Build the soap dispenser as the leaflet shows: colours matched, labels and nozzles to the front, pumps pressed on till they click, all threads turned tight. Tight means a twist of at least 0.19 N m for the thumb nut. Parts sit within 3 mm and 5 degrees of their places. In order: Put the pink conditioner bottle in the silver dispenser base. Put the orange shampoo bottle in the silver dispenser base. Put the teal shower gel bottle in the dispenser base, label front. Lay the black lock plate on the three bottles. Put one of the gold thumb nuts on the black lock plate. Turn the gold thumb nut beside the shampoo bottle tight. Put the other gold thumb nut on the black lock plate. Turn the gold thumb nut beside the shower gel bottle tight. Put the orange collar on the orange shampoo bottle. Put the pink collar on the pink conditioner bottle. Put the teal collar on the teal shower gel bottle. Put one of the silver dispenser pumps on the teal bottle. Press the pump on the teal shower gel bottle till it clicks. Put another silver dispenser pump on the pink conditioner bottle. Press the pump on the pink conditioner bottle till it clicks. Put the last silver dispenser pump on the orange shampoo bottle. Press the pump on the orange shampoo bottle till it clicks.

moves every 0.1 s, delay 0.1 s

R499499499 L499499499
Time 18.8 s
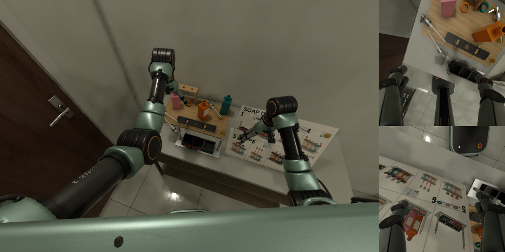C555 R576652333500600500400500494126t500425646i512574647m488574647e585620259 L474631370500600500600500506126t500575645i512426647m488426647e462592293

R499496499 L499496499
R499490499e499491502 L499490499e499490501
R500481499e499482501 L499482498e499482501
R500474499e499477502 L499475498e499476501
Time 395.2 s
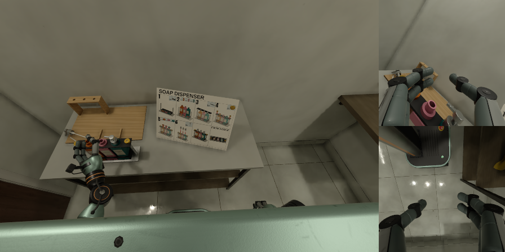C555 R572680254500600500494500600060t500461645i512538646m488538646e601591187 L389630319445488583572443539029t500522643i512477645m488477645e418616194

L489498501494485471500i500498500
L493501500490487471500m500499500
L497503499487489471500
L502503498484492471500
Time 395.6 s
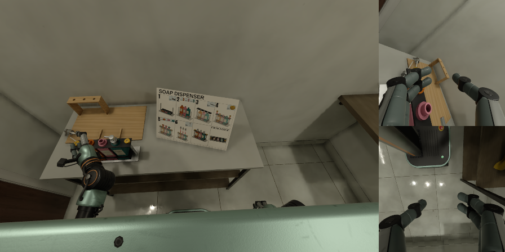C555 R572680254500600500494500600060t500461645i512538646m488538646e601591187 L383629319429520568533424556039t500529645i512472647m488473647e418620200

L507503497481496471500
L511503496479500473500
L513501493479502476500
L513499492479504478500
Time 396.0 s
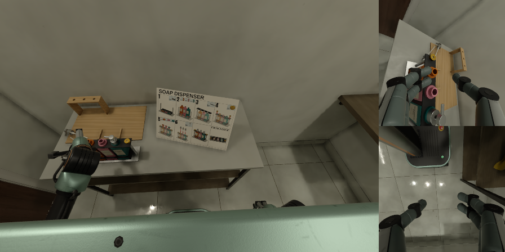C555 R572680254500600500494500600060t500461645i512538646m488538646e601591187 L386631317441561553500434575040t500529645i512472646m488472647e400617212

L514497490479506480500
L514494488478508482500
L515493487479509482500
L516491486478511482500
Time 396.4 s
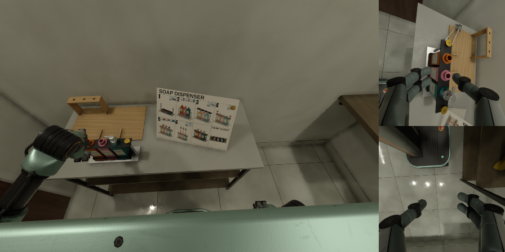C555 R572680254500600500494500600060t500461645i512538646m488538646e601591187 L393631313466587535493460591040t500529645i512472646m488472647e377600225

L517490485477513482500
L516491487481512484500
L511494492487508488500
L506497496493504494500
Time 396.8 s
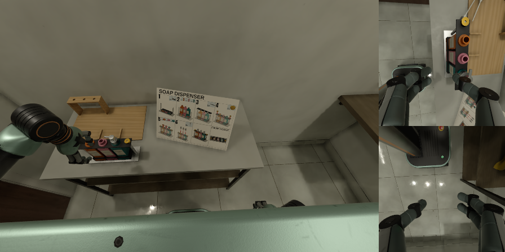C555 R572680254500600500494500600060t500461645i512538646m488538646e601591186 L400628306492599511503490599040t500529645i512472646m488472647e368588232

L502499498
hold
L500500499500500500500
hold
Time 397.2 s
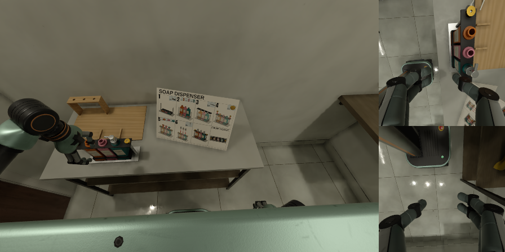C555 R572680254500600500494500600060t500461645i512538646m488538646e601591186 L402627305497600505507496600040t500529645i512472646m488472647e369589234

B507498500
B520493500
B536488500
B547484500
